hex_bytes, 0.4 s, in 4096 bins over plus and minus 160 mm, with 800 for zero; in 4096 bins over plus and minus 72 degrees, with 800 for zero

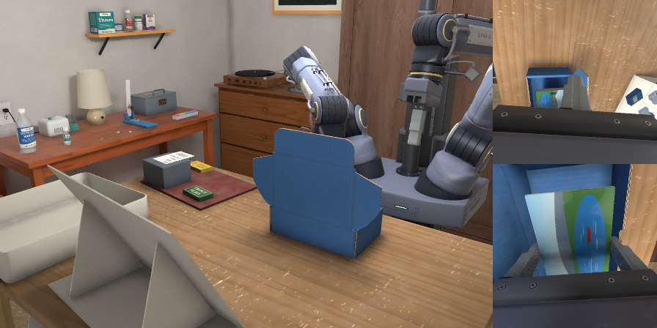R 196 468 1072, 0 100 1, 60 0 80, 99. L 350 279 935, -15 97 -21, -58 -26 -77, 0. Base. Camera 570, 0 33 94, 100 1 0

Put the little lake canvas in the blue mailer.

8057F9AEB8067FE800209800800800800800800FEF800800800
